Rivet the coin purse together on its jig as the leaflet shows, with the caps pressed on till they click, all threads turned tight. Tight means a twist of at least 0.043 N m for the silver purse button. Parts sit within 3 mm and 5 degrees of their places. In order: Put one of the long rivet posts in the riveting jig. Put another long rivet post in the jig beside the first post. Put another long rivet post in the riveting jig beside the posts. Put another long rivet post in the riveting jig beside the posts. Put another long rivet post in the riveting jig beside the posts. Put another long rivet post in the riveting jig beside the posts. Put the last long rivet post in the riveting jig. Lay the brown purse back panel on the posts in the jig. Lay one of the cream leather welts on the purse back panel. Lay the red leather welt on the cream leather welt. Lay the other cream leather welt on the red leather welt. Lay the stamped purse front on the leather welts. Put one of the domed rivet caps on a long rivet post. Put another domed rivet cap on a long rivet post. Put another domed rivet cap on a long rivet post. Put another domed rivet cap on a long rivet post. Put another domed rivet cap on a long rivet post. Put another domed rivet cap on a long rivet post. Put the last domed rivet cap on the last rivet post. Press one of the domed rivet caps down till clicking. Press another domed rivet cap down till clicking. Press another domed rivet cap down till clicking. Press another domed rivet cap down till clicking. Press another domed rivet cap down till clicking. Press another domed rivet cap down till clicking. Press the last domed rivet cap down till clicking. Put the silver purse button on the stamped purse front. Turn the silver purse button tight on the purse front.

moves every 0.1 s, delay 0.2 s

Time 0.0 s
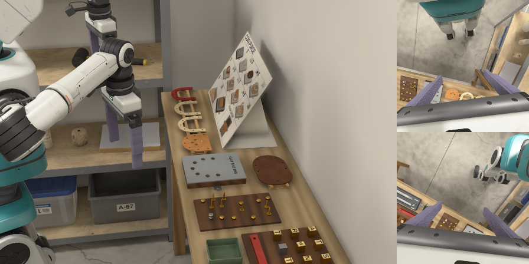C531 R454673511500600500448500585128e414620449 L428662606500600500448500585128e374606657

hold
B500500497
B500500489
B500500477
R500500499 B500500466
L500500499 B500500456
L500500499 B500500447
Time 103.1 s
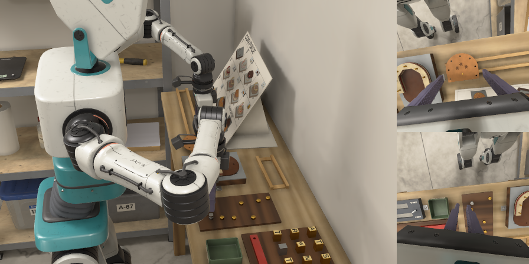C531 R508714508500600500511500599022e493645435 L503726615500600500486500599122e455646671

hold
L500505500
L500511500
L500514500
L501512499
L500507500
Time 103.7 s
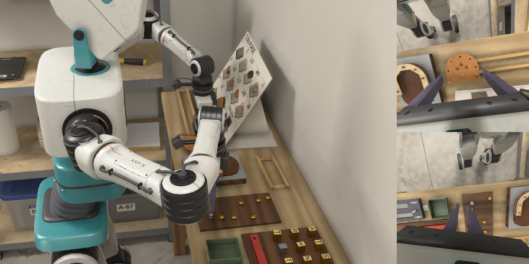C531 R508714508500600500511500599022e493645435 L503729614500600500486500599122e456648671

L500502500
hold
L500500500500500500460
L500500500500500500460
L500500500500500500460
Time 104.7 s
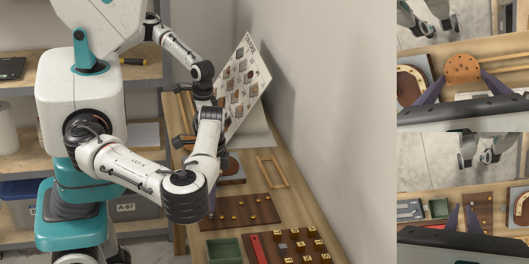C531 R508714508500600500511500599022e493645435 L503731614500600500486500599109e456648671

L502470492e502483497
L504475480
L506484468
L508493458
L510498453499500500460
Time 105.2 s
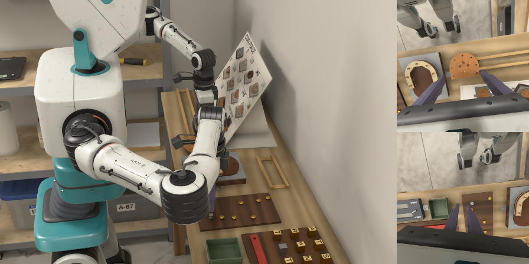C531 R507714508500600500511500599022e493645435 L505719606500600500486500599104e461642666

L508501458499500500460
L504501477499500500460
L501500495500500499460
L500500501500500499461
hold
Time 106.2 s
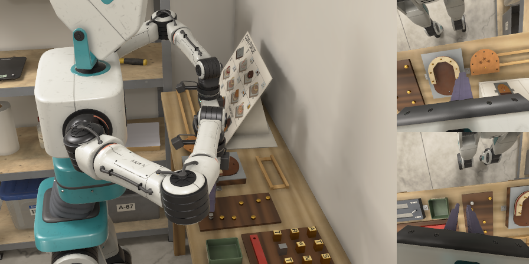C531 R508714508500600500511500599022e493645435 L507719592500600500486500599008e471642657

L493505540500500500540
L492508538500500500540
L495512528500500500540
L498516514500500500534
L499514505e499504501
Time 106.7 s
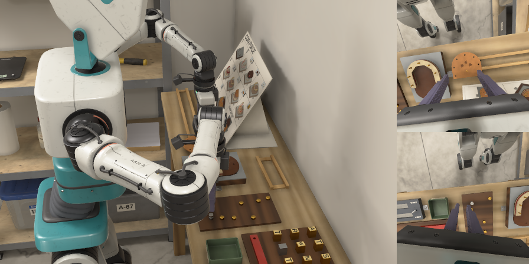C531 R507714508500600500511500599022e493645435 L504722611501600500486500599109e458645669

L500508501e501498499
Le501498499
hold
hold
hold
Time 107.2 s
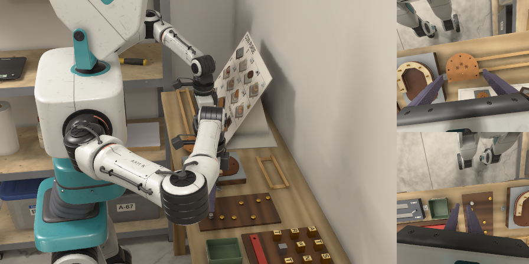C531 R508714508500600500511500599022e493646435 L504726612500600500485500599122e457646670

L500506500500501501500
L500512500
L500514500
L500512500
L499507500
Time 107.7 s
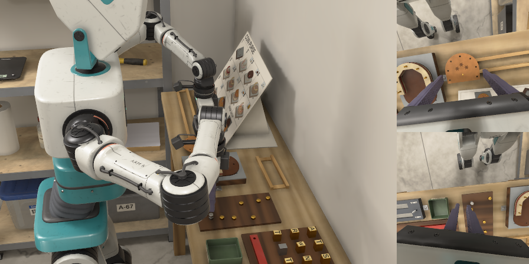C531 R508714508500600500511500599022e493646435 L504730612499600500486500599122e458648669

hold
L500500500
L500500500500500500460
L500500500500500500460
L500500500500500500460
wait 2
L500500500500500500460
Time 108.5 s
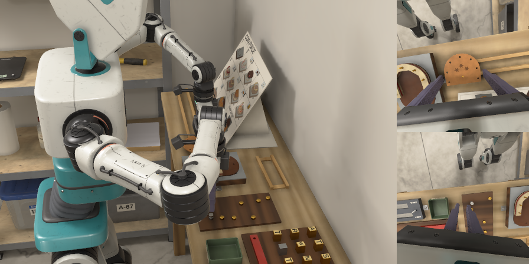C531 R508714508500600500511500599022e493646435 L504732612500600500486500599114e458649669

L500499500500500500490
L500494500500500500490
L500487499500500500490
L501478497
L502471493
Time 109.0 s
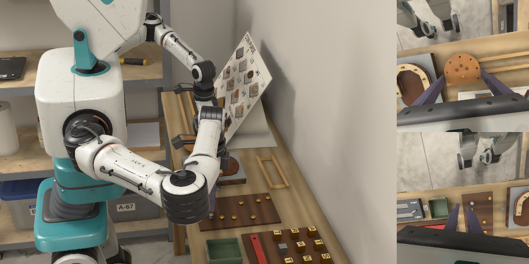C531 R508714508500600500511500599022e493646435 L504730612500600500486500599109e458648669

L503475483
L505483472
L508492461e528491476
L509498454e532494470
L509500452e532497466
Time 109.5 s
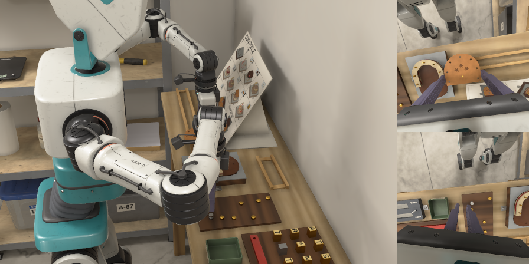C531 R508714508500600500511500599022e493645435 L506719600499600500486500599109e466642662

L509500453e528499467
L508500459499499499500e523499469
L506502468
L503506480
L502509491
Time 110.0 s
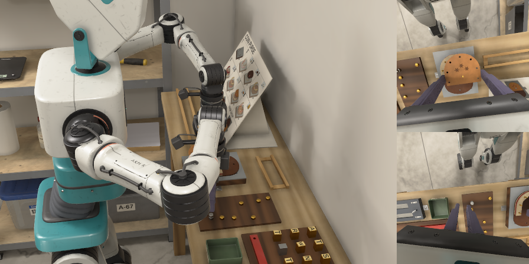C531 R508714508500600500511500599022e493645435 L510719577500600500485500599109e480642645

L501508497
hold
L500501500
hold
L500500501
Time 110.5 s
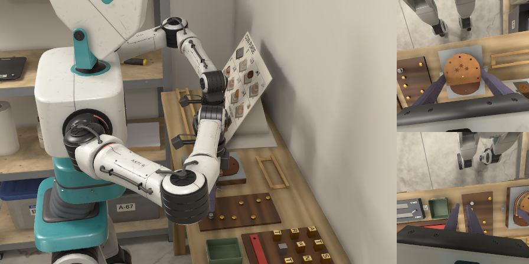C531 R508714508500600500511500599022e493645435 L510722574500600500485500599109e481643643

hold
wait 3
L500502500
L500504500
L499505500
L500504500
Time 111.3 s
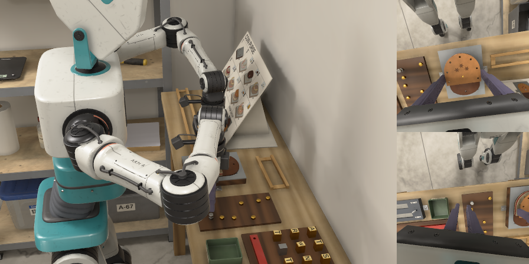C531 R508714508500600500511500599022e493645435 L510723574500600500485500599109e481644643

L500504500
L500504500
hold
L500501500
hold
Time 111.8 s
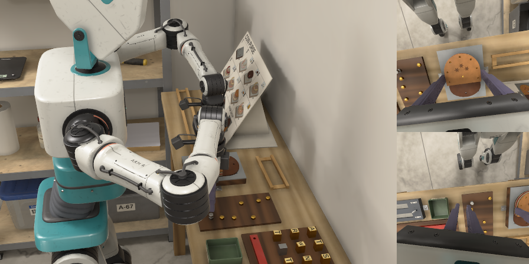C531 R508714508500600500511500599022e493645435 L510725574500600500485500599109e481645643

hold
L500500500500500500511
hold
hold
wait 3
R500500501 L500499501
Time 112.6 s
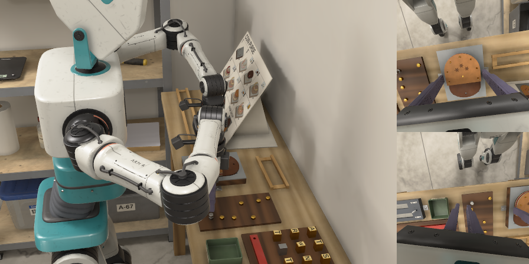C531 R508714508500600500511500599022e493645435 L510725574500600500485500599120e481645643

R499501505 L500493501
R498503512 L500486501
R497505523 L498474504
R495507533 L495464509
R494508542 L490465521e484481518
R493510545 L485472533e476484528
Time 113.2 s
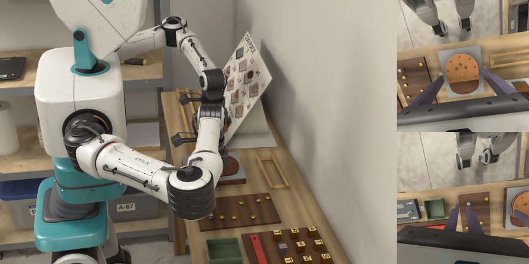C531 R507716516500600500511500599022e500645443 L510716576500600500485500599120e479640645

R494514539 L481484542e470493534
R495518529 L478494546e465500537
R497519517 L477499547
R499517507 L477499548
R500511501 L478500548
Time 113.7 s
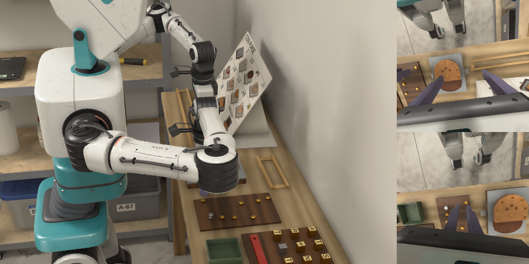C531 R504723535500600499511501599022e510648462 L501706596500600499485501599120e462637665

R500504500 L478500548
L478500548
L478500547
L479500544
L482500539
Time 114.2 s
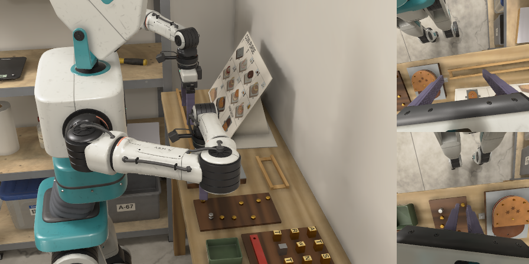C531 R504727536500600500511500599022e510650462 L489706623500600499485501599120e435643680

L487501528
L492502516
L497501507
L499500502
hold
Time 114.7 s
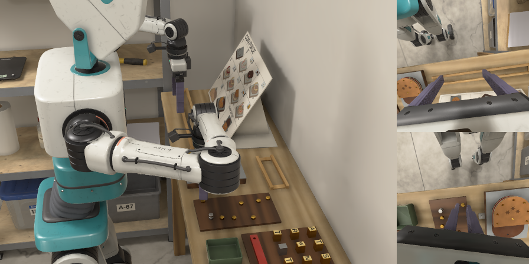C531 R504727536500600500511500599022e510650462 L482707638500600499485501599120e422647683

hold
R500506500
R501513500
R501514499
R500512500
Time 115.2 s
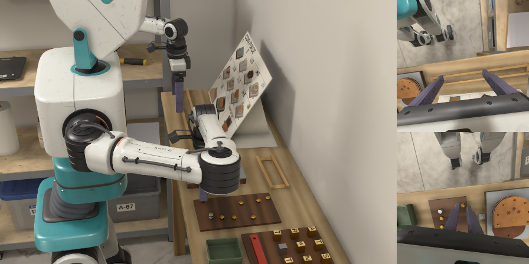C531 R504730536500600500511500599022e510651462 L482707639500600500485500599120e422647683

R499507500
hold
hold
R500500500500500500478
hold
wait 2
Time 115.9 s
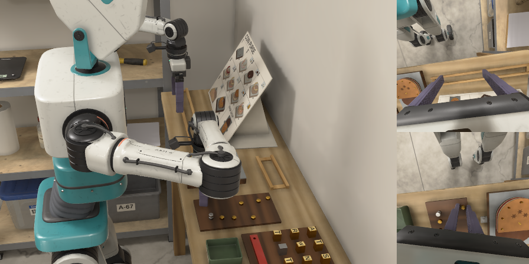C531 R504733536500600500511500599022e510653462 L482707639500600500485500599120e422647683

hold
hold
R500499500
R500494500
R500487500
R501475503e500485502
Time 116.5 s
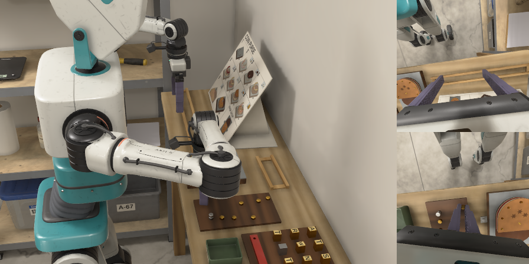C531 R504732536500600500511500599012e510653462 L482707638500600500485500599120e422647683

R501466508e501480506
R503466518e503479517
R504471530e506484529 Le500497499
R506482541
R507492548
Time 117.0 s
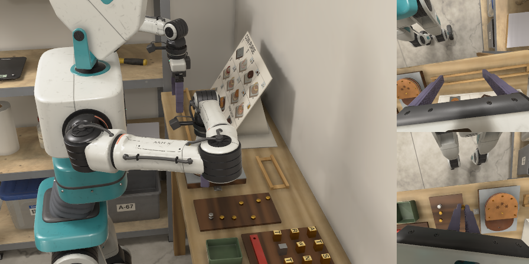C531 R505717544500600500511500599012e512644469 L482707638500600500485500599120e422647683

R507498550
R507500551
R507501551
R507501549
R507501543
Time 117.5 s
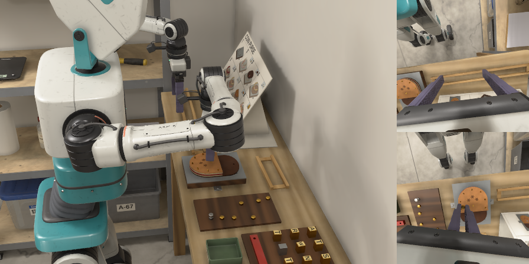C531 R510714570500600499511501599012e513644496 L482707638500600500485500599120e422646683

R506501535
R504505522
R502508510
R501507503
hold
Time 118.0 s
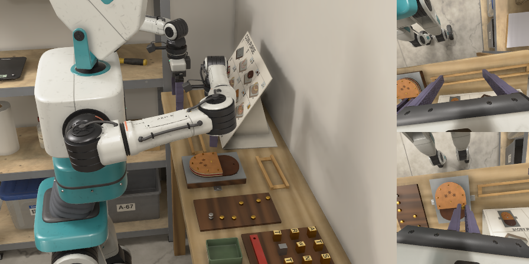C531 R512716586500600500511500599012e511646511 L482707639500600500485500599120e422646683

R501501500
hold
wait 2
R500507500
R501513500
R501513500
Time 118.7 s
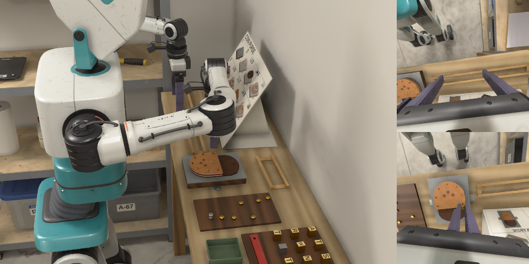C531 R513717586500600500511500599012e511647511 L482707638500600500485500599120e422646683

R500510500
R500507500
R500505500
R500504500
R500504500
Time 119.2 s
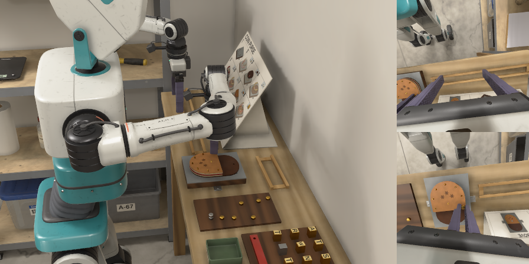C531 R513723586500600500511500599012e511649511 L482707639500600500485500599120e422646683

hold
R500501500
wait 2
R500501500500501500510
R500501500500501500507
hold
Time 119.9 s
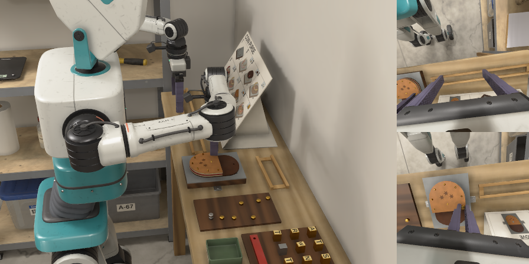C531 R513724586500600500511500599012e511650511 L482707638500600500485500599120e422646683

hold
R500496500
R500490500
R504487495
R511489488
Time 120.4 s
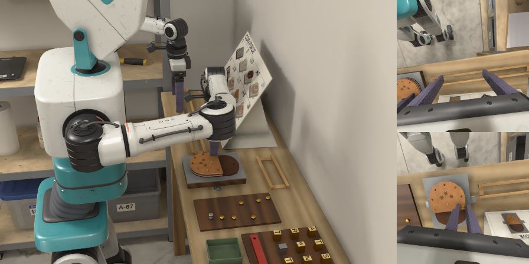C531 R513722586500600500512500599019e511649511 L482707638500600500485500599120e422646683

R519493478
R527498468
R533500462
R535501460
R536501459499500500503
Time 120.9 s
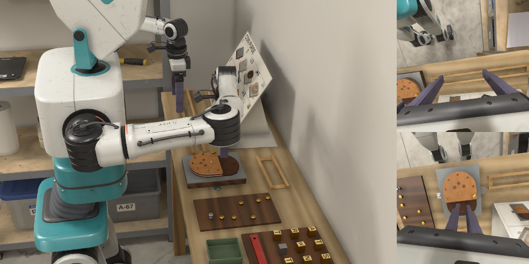C531 R524719573500600500512500599019e514647498 L482707638500600500485500599120e422646683

R536502459
R536502459500500500500e500498469
R536501459
R533503463
R527508469
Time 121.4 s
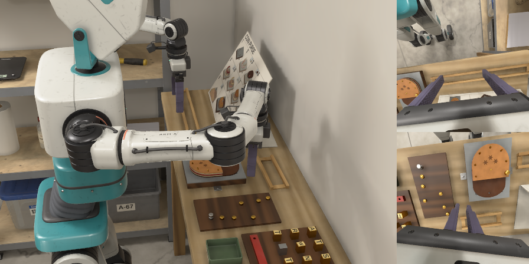C531 R543720550500600500512500599022e514648480 L482706638500600500485500599120e421646683

R519513478
R510517489
R504516496
R501509499
hold
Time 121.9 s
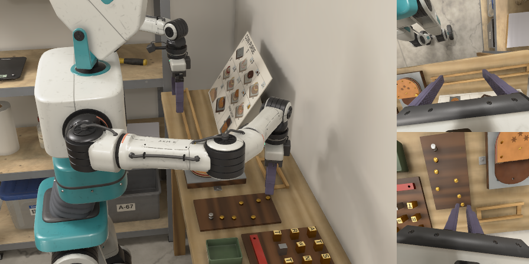C531 R552727539500600500511500599022e513651475 L482707638500600500485500599120e422646683

hold
hold
R500506500
R500512500
R500514500
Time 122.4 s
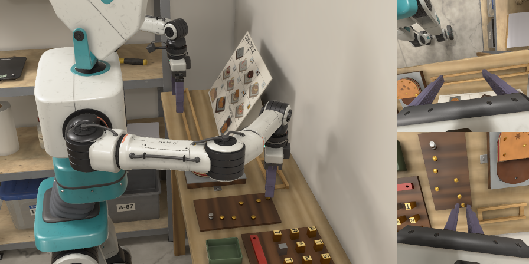C531 R552728539500600500512500599022e513652475 L482707639500600500485500599120e422646683

R500511500
R500507500
hold
hold
R499500500500500500478
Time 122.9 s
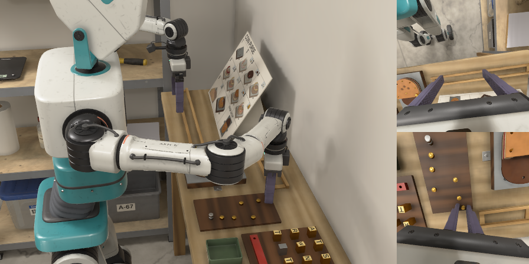C531 R552733539500600500512500599022e514655475 L482707638500600500485500599120e422646683

hold
R500500500
hold
hold
hold
R500498500
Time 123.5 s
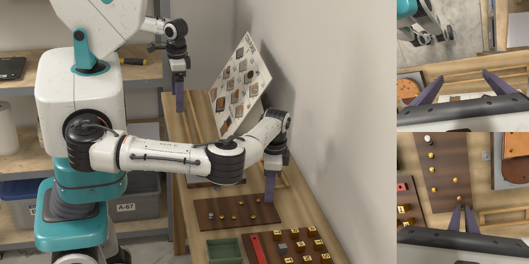C531 R552733539500600500512500599012e514655475 L482707638500600500485500599120e422646683

R500493500
R500486501
R498474503
R494464506
R485465514
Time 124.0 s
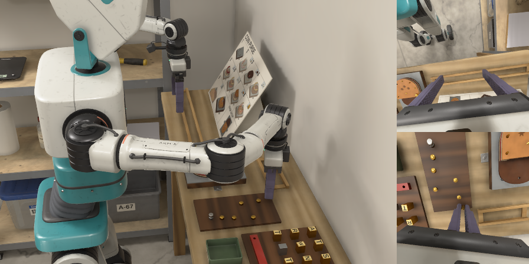C531 R551727540500600500512500599012e513652475 L482707638500600500485500599120e422646683

R474472523
R467484529
R463494534
R462499536500500501500
R461499536
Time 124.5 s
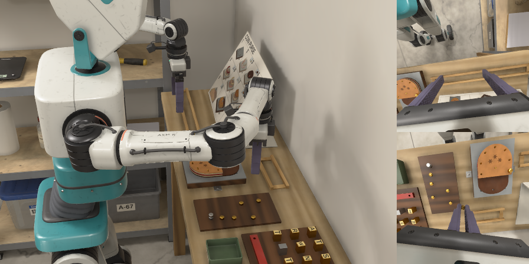C531 R538715553501600500512500599012e514645482 L482707638500600500485500599120e422646683

R461500536e499496530
R461500536e497494531
R461500535
R462501534
R467500531
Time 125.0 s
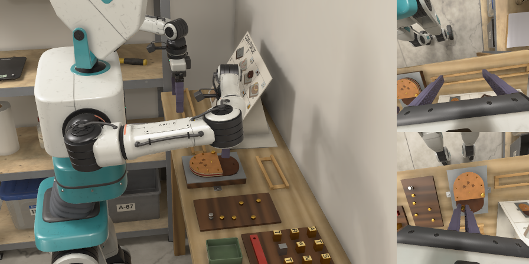C531 R517715573500600499512501599012e513643498 L482707638500600500485500599120e422646683

R473501526
R483504516
R491507508
R497506502
R500504500
